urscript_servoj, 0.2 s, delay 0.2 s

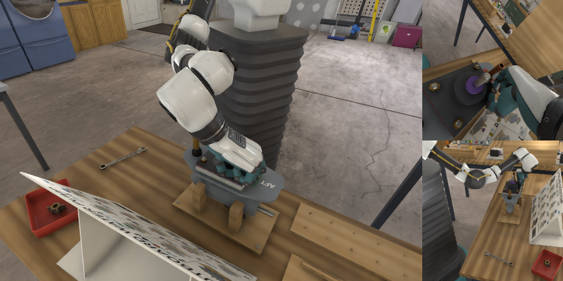R joints 29 37 73 66 -89 -62, 501 -412 191, 0 0 -100, 56 83 0, 5, tips 18 32 106, 18 61 107, 6 43 71, -10 40 63, -21 39 57. Torso joints 450. Base. Camera 781 -631 562, -70 38 -61, 47 88 1
servoj([0.5080, 0.6457, 1.2749, 1.1568, -1.5485, -1.0851])
rq_move(241)
set_thumb([0.018, 0.032, 0.106])
set_index([0.018, 0.061, 0.107])
set_middle([0.006, 0.043, 0.071])
set_ring([-0.010, 0.040, 0.063])
set_little([-0.021, 0.039, 0.057])
set_torso([0.450])
set_base([0.000, 0.000, 0.0000])

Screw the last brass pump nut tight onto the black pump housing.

servoj([0.7517, 0.5571, 0.9370, 1.0609, -1.8152, -1.5859])
rq_move(248)
set_thumb([0.017, 0.034, 0.106])
set_index([0.017, 0.062, 0.108])
set_middle([0.006, 0.043, 0.074])
set_ring([-0.010, 0.040, 0.066])
set_little([-0.021, 0.039, 0.060])
set_base([0.000, 0.000, -0.0003])
